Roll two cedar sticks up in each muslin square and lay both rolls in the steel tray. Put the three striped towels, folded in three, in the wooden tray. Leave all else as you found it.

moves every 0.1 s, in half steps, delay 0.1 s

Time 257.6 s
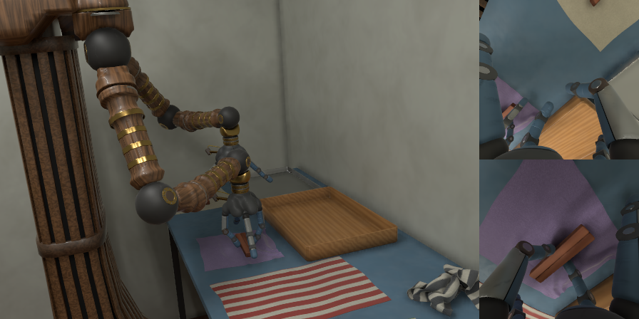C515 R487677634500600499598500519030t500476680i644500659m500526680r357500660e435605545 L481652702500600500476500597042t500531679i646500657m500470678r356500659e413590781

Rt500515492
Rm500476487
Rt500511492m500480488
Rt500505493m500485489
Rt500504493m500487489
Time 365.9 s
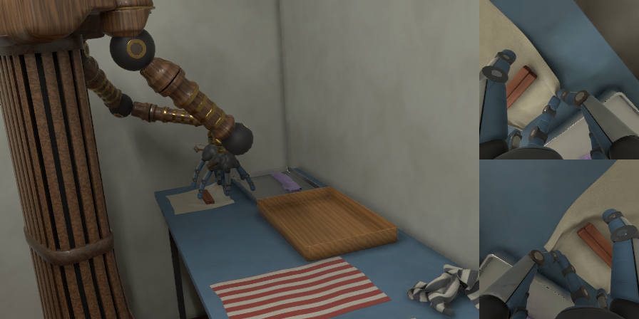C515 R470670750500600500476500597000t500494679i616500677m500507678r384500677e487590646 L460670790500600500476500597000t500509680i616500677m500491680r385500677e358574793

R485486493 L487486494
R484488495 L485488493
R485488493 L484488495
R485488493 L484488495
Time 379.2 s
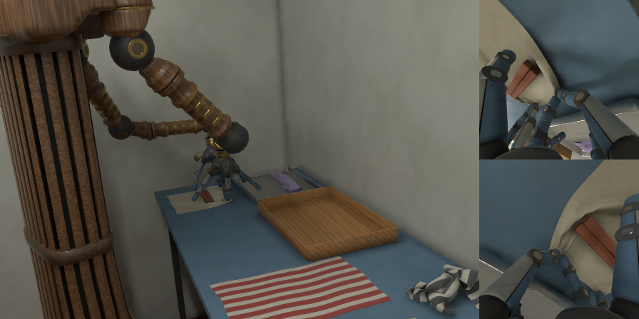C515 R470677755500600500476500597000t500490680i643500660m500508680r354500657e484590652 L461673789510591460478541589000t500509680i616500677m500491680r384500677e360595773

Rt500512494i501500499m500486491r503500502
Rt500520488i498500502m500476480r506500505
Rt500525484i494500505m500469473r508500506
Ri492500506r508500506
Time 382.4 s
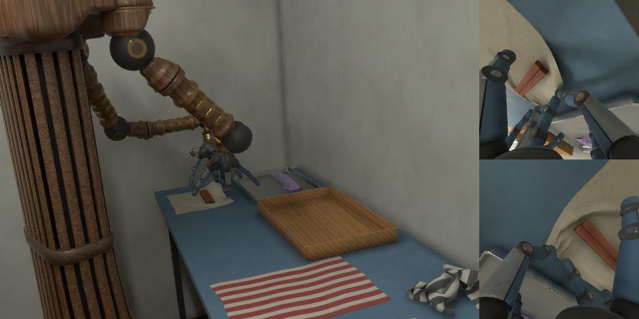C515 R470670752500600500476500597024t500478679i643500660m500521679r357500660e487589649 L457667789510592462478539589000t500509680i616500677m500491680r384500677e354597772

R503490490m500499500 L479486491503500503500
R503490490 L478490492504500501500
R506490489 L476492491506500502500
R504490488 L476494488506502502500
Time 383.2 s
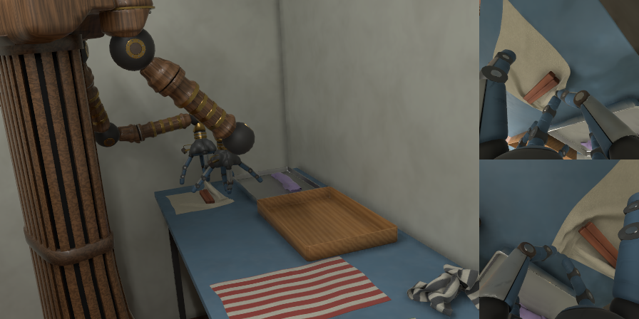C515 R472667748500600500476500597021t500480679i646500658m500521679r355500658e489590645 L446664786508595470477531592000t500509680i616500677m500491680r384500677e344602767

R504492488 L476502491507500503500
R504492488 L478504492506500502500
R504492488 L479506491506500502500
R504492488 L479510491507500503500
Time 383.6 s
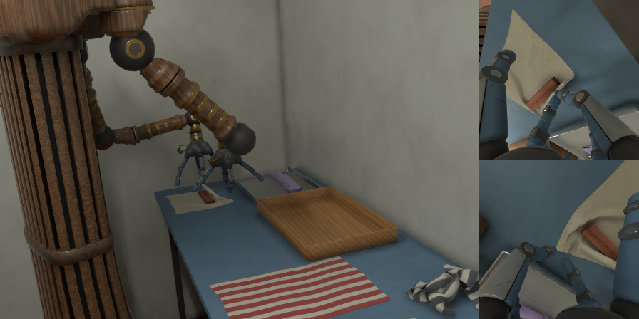C515 R474665746500600500476500597021t500480679i646500658m500521679r355500658e490590643 L441666785506597475476525594000t500509680i616500677m500491680r384500677e340604764

R506492489 L479510491510500503500
R506492489 L481512492510500503500
R504492488 L483514492507502503500
R504492488 L487518494506502502500
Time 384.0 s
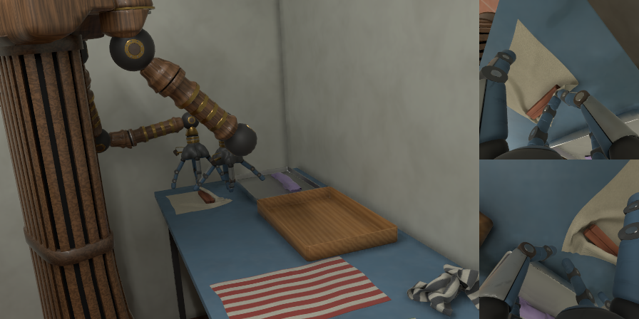C515 R475664744500600500476500597021t500480679i646500658m500521679r355500658e490590641 L437669784504598482476519595000t500509680i616500677m500491680r384500677e336606760

R506494489 L489518494
R505494491 L491514495
R503494493 L493510497
hold
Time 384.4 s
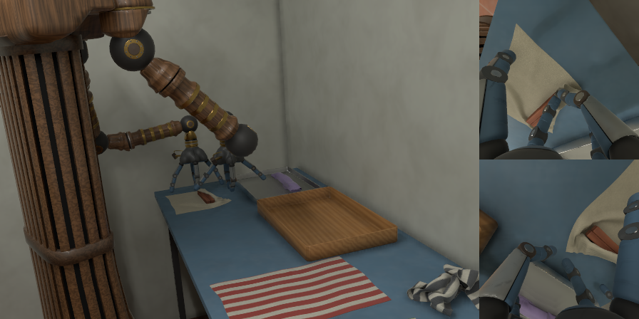C515 R476662743500600500476500597021t500480679i646500658m500521679r355500658e491590639 L435673784504598483477517596000t500509680i616500677m500491680r384500677e335607758

hold
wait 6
R496500499t500495500m500504499 L501498496m500534475
R492504504t500493500m500506499 L503496497
R487506507 L503494497t500476484m500533476
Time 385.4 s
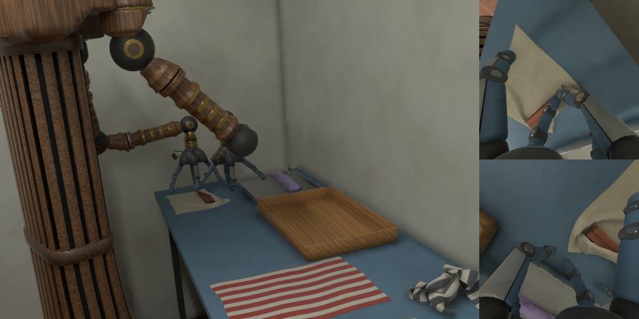C515 R475663743500600500476500597025t500477679i646500658m500522678r355500658e490590640 L435673784504598483477517596000t500509680i616500677m500491680r384500677e335607758

R484506510 L503492497
R481508511 L504492495
R481508511 L504492495
R483506512e496494517 L504492495
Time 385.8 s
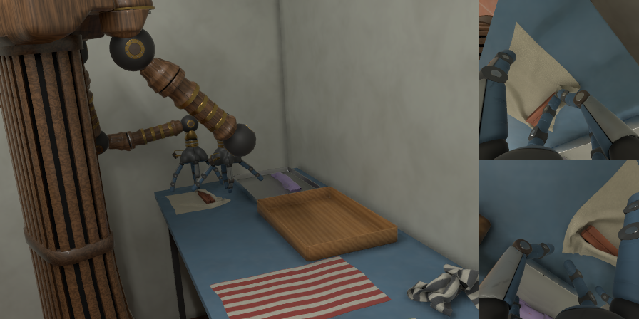C515 R472665746500600500476500597034t500473679i646500658m500526678r355500658e489591643 L436672783504598483477517596000t500509680i616500677m500491680r384500677e336607759

R483506512 L505492494
R483508512 L505492494m500532477
R481508511 L504492495
R487510507 L507490495
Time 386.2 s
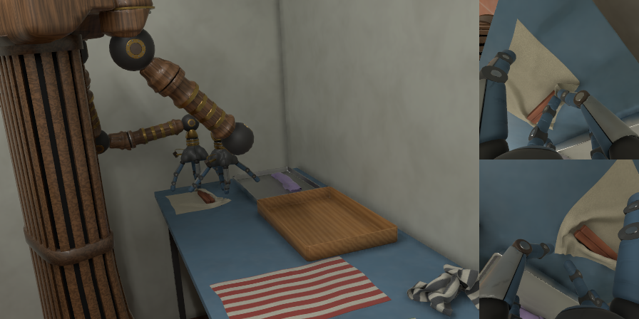C515 R468667749500600500476500597034t500473679i646500658m500526678r355500658e487590647 L437670783504598483477517596000t500509680i616500677m500491680r384500677e336606760

R492514504 L509490495
R494514501 L508492496
R497510500 L505494497
R500506497 L503496497
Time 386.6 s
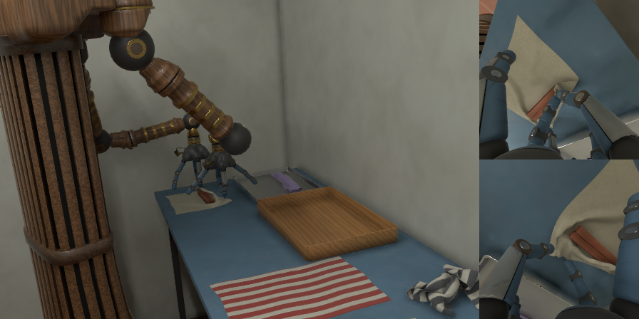C515 R466670751500600500476500597034t500473679i646500658m500526678r355500658e485591648 L439669783504598483477517596000t500509680i616500677m500491680r384500677e338606760

hold
hold
hold
R498508499t500498500m500503500 L500498497
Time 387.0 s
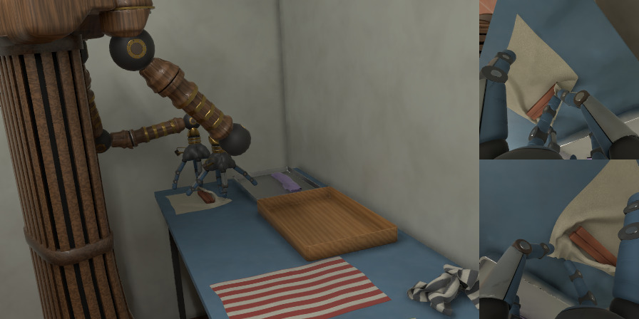C515 R466671751500600500476500597034t500473679i646500658m500526678r355500658e485591648 L439668783504598483477517596000t500509680i616500677m500491680r384500677e338606761

R494518501
R493522499
R493520499
R494520501
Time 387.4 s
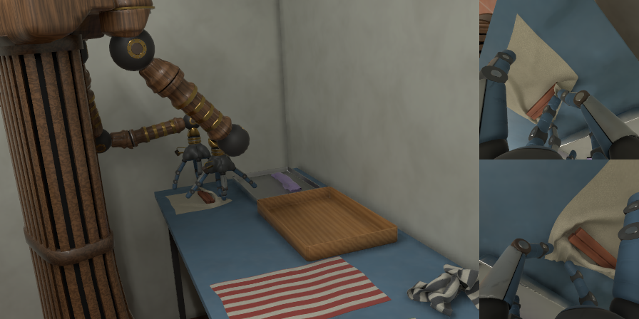C515 R465675751500600500476500597038t500471679i646500658m500529678r355500658e483592649 L439668783504598483477517596000t500509680i616500677m500491680r384500677e338606761

R494518501
R496510499
hold
Rt500499501m500500501
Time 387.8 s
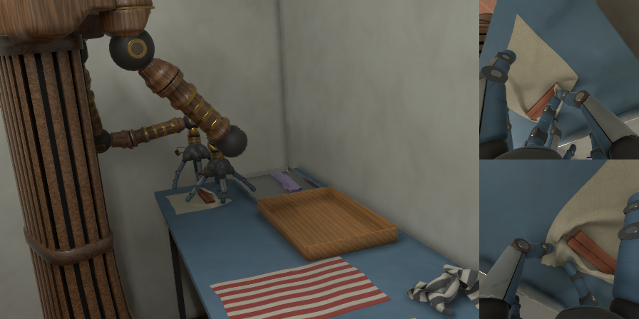C515 R464678752500600500476500597038t500472678i646500658m500529679r355500658e482593650 L439668782504598483477517596000t500509680i616500677m500491680r384500677e338606761

Rt500498501
Rt500501501m500499501
Rt500504500m500496500
Rm500495500
Rt500504500m500495500
Rt500503501m500496501
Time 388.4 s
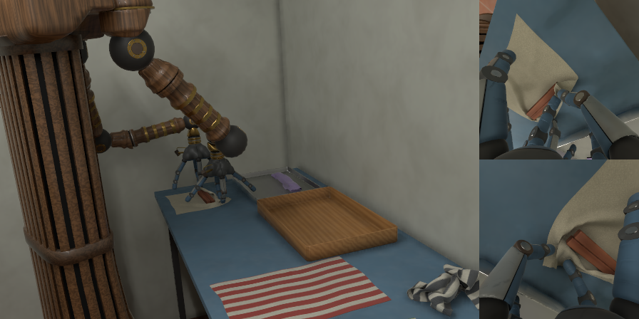C515 R464678752500600500476500597028t500476678i646500658m500524678r355500658e482593650 L439668783504598483477517596000t500509680i616500677m500491680r384500677e338606761

Rt500503501m500496501
Rt500504500m500496500
Rt500504500m500495500
Rt500504500m500495500
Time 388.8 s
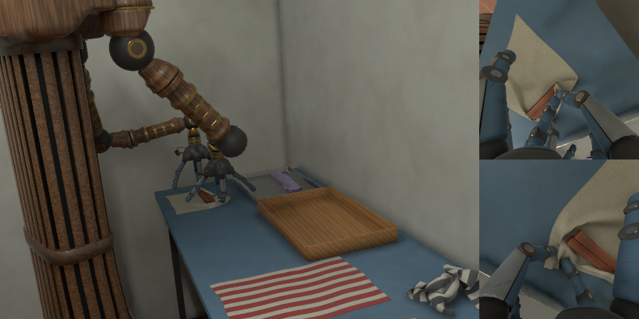C515 R464678752500600500476500597017t500482678i646500658m500518679r355500658e482593650 L439668783504598483477517596000t500509680i616500677m500491680r384500677e338606761

Rt500504501
Rt500504500m500496500
Rt500504500m500496500
Rt500504500m500495500
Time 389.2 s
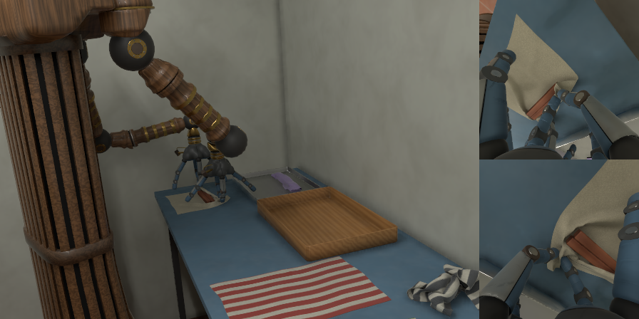C515 R464678752500600500476500597006t500488678i646500658m501513679r355500658e482593650 L439668783504598483477517596000t500509680i616500677m500491680r384500677e338606761

Rt500504501m499496501
Rt500504500m499496500
Rt500504500m499496501
Rt500506500m499500499
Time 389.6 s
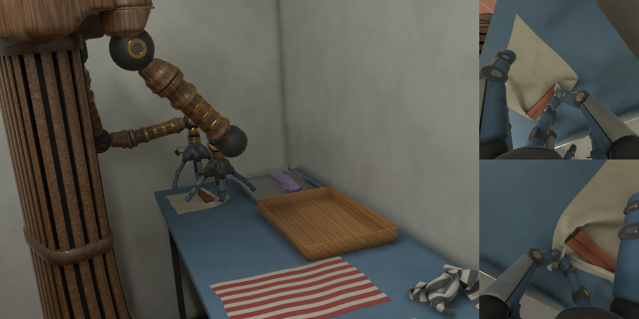C515 R464677752500600500476500597000t500491680i646500658m501510680r355500658e482593649 L439668782504598483477517596000t500509680i616500677m500491680r384500677e338606761

Rt500509495i499500501m499487493r502500502
Rt500517489i495500504m499475484r505500504
Rt500522484i491500507m499465476r508500506
Ri492500506r508500506
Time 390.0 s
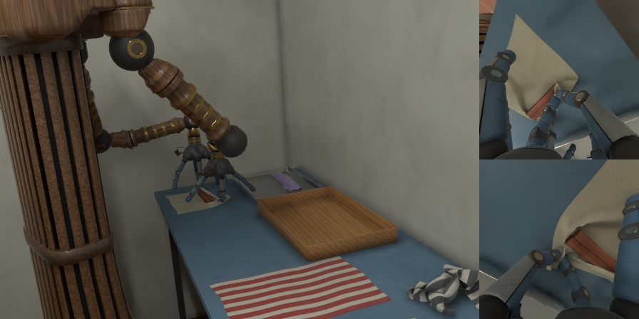C515 R464677752500600500476500597000t500492680i641500662m501510680r359500661e482593650 L439668783504598483477517596000t500509680i616500677m500491680r384500677e338606761

Ri492500506r508500506
Ri492500506r508500505
Ri492500505r508500505
Ri492500505r508500505
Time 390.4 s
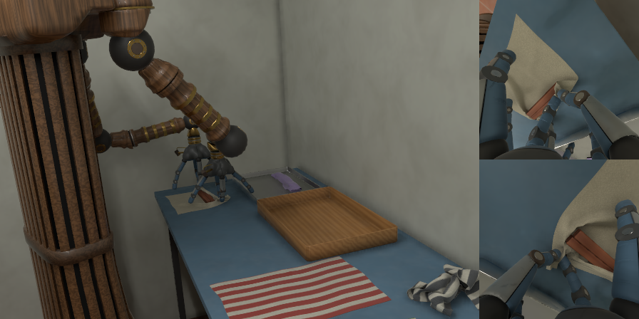C515 R464677752500600500476500597000t500492680i631500669m501509680r366500666e482593650 L439668783504598483477517596000t500509680i616500677m500491680r384500677e338606761

Ri492500505r508500505
Ri492500505
Ri493500504
Rr507500505
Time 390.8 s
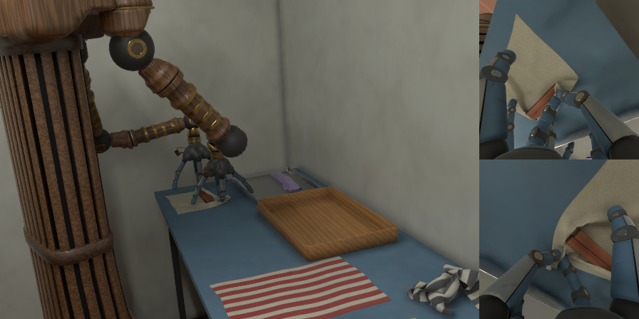C515 R464677752501600500476500597000t500492680i621500675m501509680r367500667e482593650 L439668783504598483477517596000t500509680i616500677m500491680r384500677e338606761

hold
Ri498500501r508500505
hold
R498502493t500521486m499469479
R498496493t500520488m499471481r508500505
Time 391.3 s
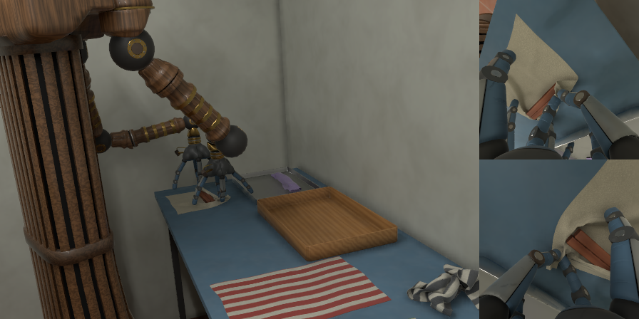C515 R465677752501600500476500597000t500492680i619500676m501509680r369501668e482593649 L439668783504598483477517596000t500509680i616500677m500491680r384500677e338606761

R495488493t500519488m499472482
R495482493m499473482r508499505e509492502
R497482495t500519489m499474483r508499504
R498482496t500518489r508500504
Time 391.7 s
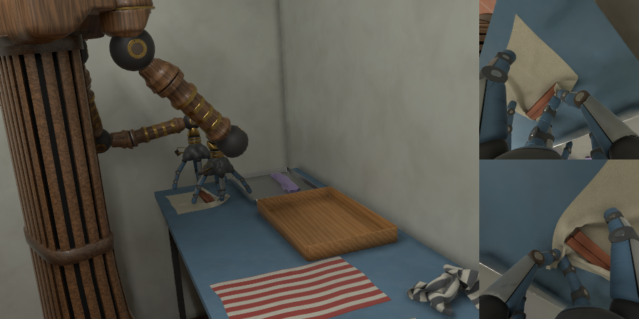C515 R464674751500600500476500597000t500491680i618500676m501509680r375500672e484592649 L439668783504598483477517596000t500509680i616500677m500491680r384500677e338606761

R498486496r508500504
Rm499475484
Rr506500503
Rt500513492i499500500m499481489r506500503
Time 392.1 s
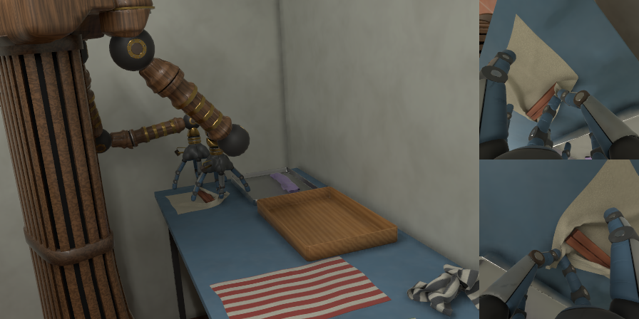C515 R464673751500600500476500597000t500491680i617500677m501509680r379500674e484592649 L439668783504598483477517596000t500509680i616500677m500491680r384500677e338606761

Rt500509495m499487493r506500503
R497496495502500501500t500511494i499500500m499484491 Lt500479486m500529480
R493492492t500513493i498500501m499482490 L498498499t500480488m500527482
R493488489504500501500t500514492m499481488 Lt500481488m500526483
R492484488507500503500t500515491i499500500m499479487 L500496500t500482489m500524484
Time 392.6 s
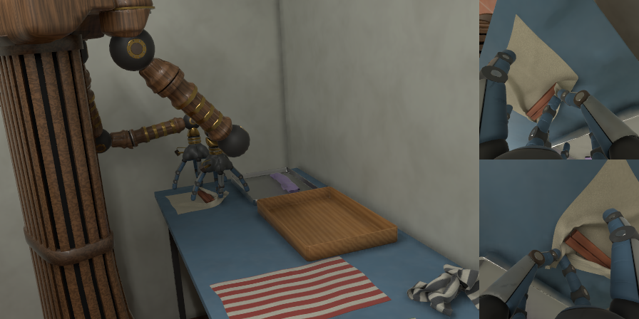C515 R463671750500600502476498597000t500491680i616500677m501509680r383500676e484593646 L439668783504598483477517596000t500509680i616500677m500491680r384500677e338606761

R490480484507500503500t500511493i499500500m499485491 L500496500m500524485
R487480484507500503500t500509495m499488493 L497498500t500483490m500523486
R484484485507500503500i501500499r499500500 L497498500
R481488485507500501500i502500499 L497498500m500522486
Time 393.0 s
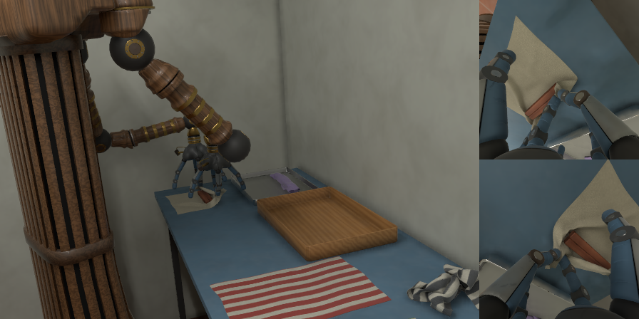C515 R459667747498600509476491597000t500491680i615500677m501509680r384500677e484596639 L439668784504598483477517596000t500509680i616500677m500491680r384500677e338605761

R478492485507500501500r498500499 L497500500
R478496485506500502500i502500499 L494500501t500484490
R477502487506500502500 L494500501
R477506487506500502500 L494502498
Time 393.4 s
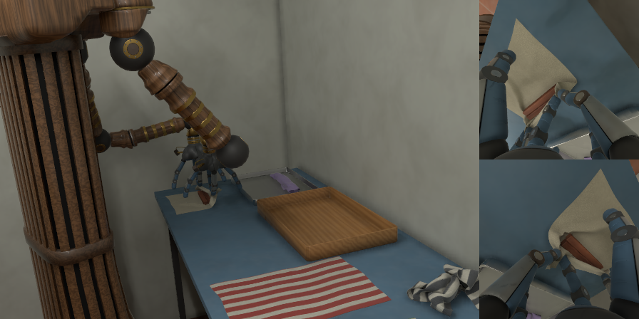C515 R455667745497599513476486596000t500491680i617500676m501509680r383500676e482599634 L438668784504598483477517596000t500510680i616500677m500491680r384500677e337605761

R477508487504500501500i501500500r499500500e493510484 L491504498
R480510487504500501500e494508485 L491506498
R480512489 L488508498
R481516492502500501500 L487510497
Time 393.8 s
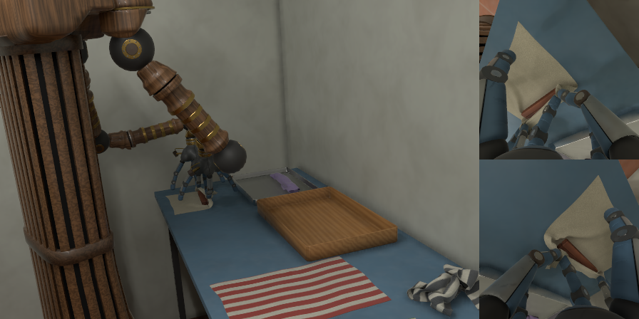C515 R450669743496599517476483596000t500491680i618500676m501509680r381500676e480601630 L436670784504598483477517596000t500510680i616500677m500491680r384500677e336606759

R485514493 L488510496
R488510493 L490508497
R492506494 L494504498
L497500497
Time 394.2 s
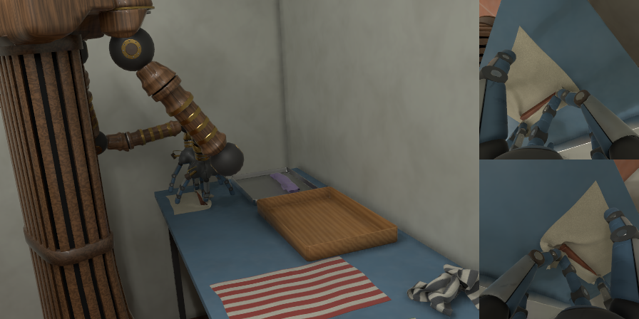C515 R447672742496598517476483596000t500491680i618500676m501509680r381500676e478603629 L434672784504598483477517596000t500510680i616500677m500491680r384500677e334607758

R500500497
hold
hold
R494500495 L497498497
R485500493 L493500497
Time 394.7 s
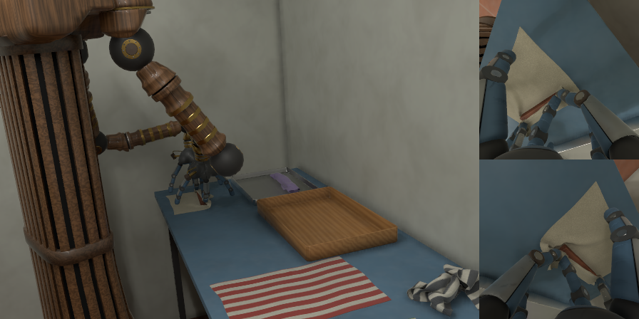C515 R447672742496598517476483596000t500491680i618500676m501509680r381500676e478603629 L434672784504598483477517596000t500510680i616500677m500491680r384500677e334607758

R482500491 L493500497
R483500492 L493500497
R483502492 L493500497
R485502493 L493500497
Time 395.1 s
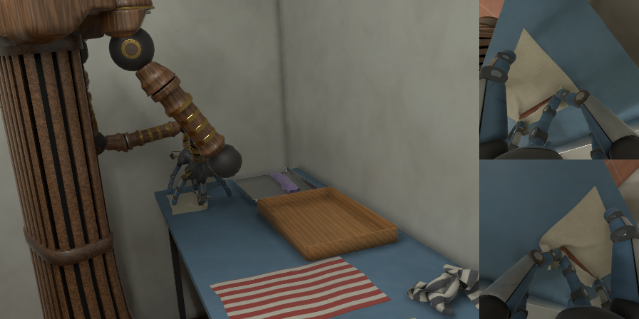C515 R444673741496598517476482596000t500491680i618500676m501509680r381500676e476604629 L433673784504598483477517596000t500510680i616500677m500491680r384500677e333608757

R492500494
R497500495
hold
Rt500510494i499500500m500486492r501500500
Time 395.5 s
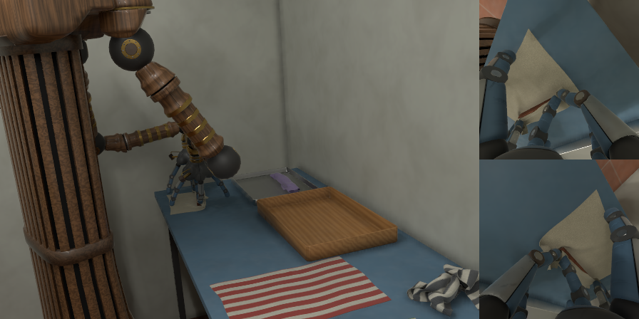C515 R442673740496598517476483596000t500491680i618500676m500510680r381500676e476605629 L432673783504598483477517596000t500510680i616500677m500491680r384500677e332608756

Rt500511494m500485492 Lt500484491m500521487
Rt500506496i507500496m499491494r493500496 Lt500490493i508500496m500514490r492500496
Rt500498498i520500488m499501497r481500489 Lt500500497i517500491m500501496r480500489
Rt500491499i521500487m499507498r481500488 Lt500508499i523500486m500492499r480500488
Ri520500486m500508499r484500489 Lt500509500m500491500r484500489
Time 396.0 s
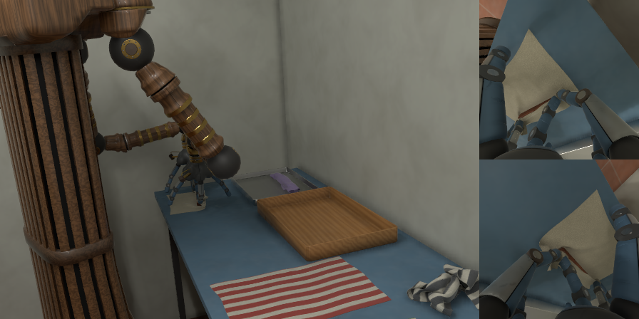C515 R442673740496598517476483596008t500486679i637500665m500513678r365500666e476605629 L432673784504598483477517596006t500514679i635500666m500488678r366500667e332608757

Ri512500491r488500491 Li513500490m500491501r486500489
Lt500502500i509500493m500496501
Rr495500496
hold
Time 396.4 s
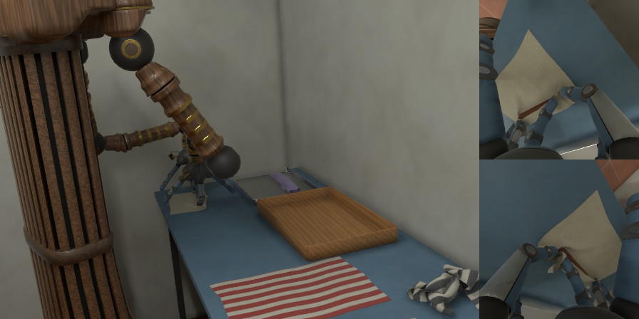C515 R442673740496598517476483596016t500482679i646500658m500518678r354500658e476605629 L432673784504598483477517596017t500518679i646500657m500482679r354500658e332608757

hold
hold
R498486496t500497500m500503501 L497486497t500502500m500498500
R494474495498500499500t500492500m500508501 L494474498503500500500t500508500m500492500
R486464492494500498500t500488500m500512500 L487464500507500501500t500512500m500488500
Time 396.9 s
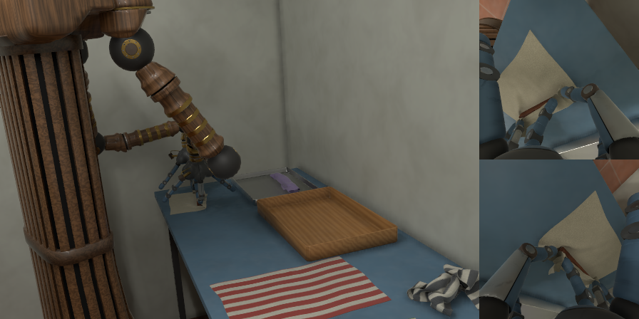C515 R442670740496599516476483596023t500478679i646500658m500521679r354500657e476604629 L431670784504599484477517596022t500521679i646500657m500479679r354500657e332607757

R478460490491502498500 L478460498509500502500t500510500
R466468488491504498500e499494527 L467468494507502503500
R454482487491504498500e490498528 L459480490507504503500
R450492486491504498500e483502527 L455490489509504502500
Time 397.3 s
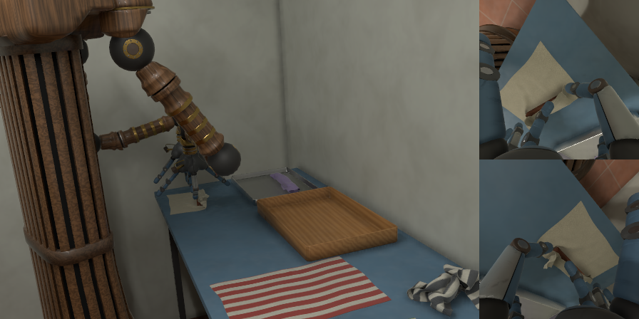C515 R434664738498599510478490597041t500469679i646500658m500530679r354500657e475603634 L425664783503600491478510597041t500531679i646500657m500470679r354500657e325607755

R449496487491506498500 L453494488507504503500
R449500487493506499500 L452500487507502503500e453484508
R449506487493504499500 L452506487506502502500e443472523
R450512488494502498500 L452512487506504502500e443466529
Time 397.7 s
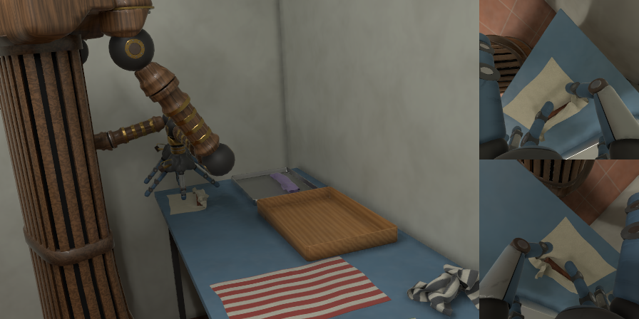C515 R423664735499600504482496598042t500469679i646500658m500530679r354500657e470605639 L414664781501600497480503598042t500531679i646500657m500470679r354500657e313604755

R455516489494504498500 L457514486e451464530
R463514491 L465512490502502501500e462470526
R473510492497502500500 L475508490502500501500e475478518
R487504494 L486504492
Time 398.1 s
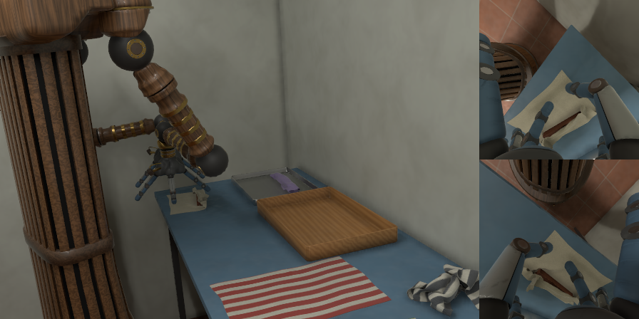C515 R414667733500600500485500599042t500469679i646500658m500530679r354500657e465606642 L406667779500600500481500598042t500531679i646500657m500470679r354500657e303598760

R495500496
hold
hold
R498508499t500502500m500498500 L498508499502498501500t500498500m500502500e502494510
